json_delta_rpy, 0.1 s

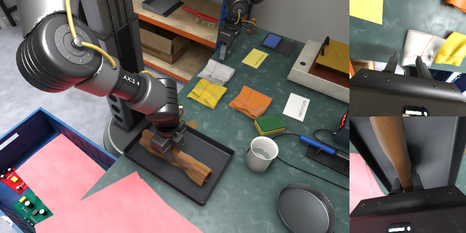R 408 -318 44, 10 -1 -100, 4 100 0, 22. L 333 192 75, -1 -7 -100, -1 -100 7, 45. Base. Camera 637 -634 741, -35 51 -79, 83 56 0

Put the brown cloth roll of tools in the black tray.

{"right": {"position": {"x": -0.1, "y": -4.0, "z": -3.0}, "grip": 0.17}}
